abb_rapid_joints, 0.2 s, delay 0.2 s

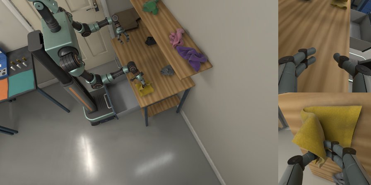R joints 8 -2 94 -22 -83 -95, 532 -300 867, 30 -33 -89, -1 94 -35, 1, tips 0 -13 147, 12 5 147, -12 5 146. L joints 16 21 77 67 -90 14, 522 222 910, 10 -72 -68, -96 -24 12, 40, tips 0 29 145, 12 -28 146, -12 -28 146. Torso joints 807. Base. Camera 310 -980 2148, 10 43 -90, 93 -35 -6
T_ROB_R: MoveAbsJ [7.8,-2.5,93.9,-21.9,-83.0,-94.5], vmax, fine, tool0;
T_ROB_R: g_MoveTo 1.2;
T_ROB_R: Set_thumb [0.0,-13.5,147.1];
T_ROB_R: Set_index [11.5,4.8,147.3];
T_ROB_R: Set_middle [-11.5,4.8,146.0];
T_ROB_L: MoveAbsJ [16.1,21.4,77.0,67.4,-90.4,14.3], vmax, fine, tool0;
T_ROB_L: g_MoveTo 39.7;
T_ROB_L: Set_thumb [0.0,29.0,145.3];
T_ROB_L: Set_index [11.5,-27.7,146.5];
T_ROB_L: Set_middle [-11.5,-27.9,146.4];
Set_torso [806.8];
Set_base [0.0,0.0,0.0];

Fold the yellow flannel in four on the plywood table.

T_ROB_R: MoveAbsJ [7.1,-8.2,89.7,-34.3,-77.8,-93.3], vmax, fine, tool0;
T_ROB_R: g_MoveTo 0.0;
T_ROB_R: Set_thumb [0.0,14.0,132.3];
T_ROB_R: Set_index [11.5,-15.7,136.5];
T_ROB_R: Set_middle [-11.5,-12.2,137.3];
T_ROB_L: g_MoveTo 39.8;
T_ROB_L: Set_thumb [0.0,29.0,145.2];
T_ROB_L: Set_index [11.5,-27.8,146.4];
T_ROB_L: Set_middle [-11.5,-28.0,146.3];
